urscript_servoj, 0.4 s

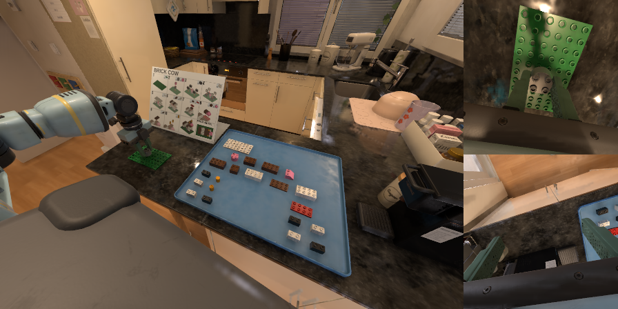R joints 4 118 45 135 128 -89 59, 289 -286 1168, 0 0 -100, 0 100 0, 110. L joints 111 87 -98 91 90 -83 -82, 396 596 953, 1 0 -100, 100 9 1, 30. Torso joints 463. Base. Head 30 43. Camera 150 41 1385, 64 36 -68, 49 -87 0
servoj([0.0752, 2.0554, 0.7842, 2.3499, 2.2314, -1.5522, 1.0278]) # right
rq_move(0) # right
servoj([1.9350, 1.5264, -1.7174, 1.5798, 1.5733, -1.4439, -1.4249]) # left
rq_move(186) # left
set_torso([0.463])
set_base([0.000, 0.000, 0.0000])
set_head([0.5177, 0.7499])

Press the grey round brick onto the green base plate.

servoj([1.9159, 1.5050, -1.7256, 1.5521, 1.5772, -1.4264, -1.4372]) # left
rq_move(208) # left
